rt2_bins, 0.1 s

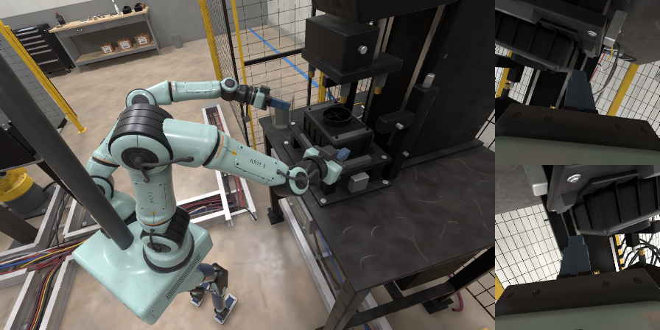R 353 -527 184, 90 -33 -28, 37 92 11, 0. L 544 -274 183, 38 -84 -38, 85 48 -21, 0. Camera -156 -587 628, 57 45 -69, 50 -85 -14

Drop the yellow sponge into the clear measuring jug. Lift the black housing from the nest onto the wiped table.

0 136 124 125 130 130 127 255 133 120 125 124 121 127 255
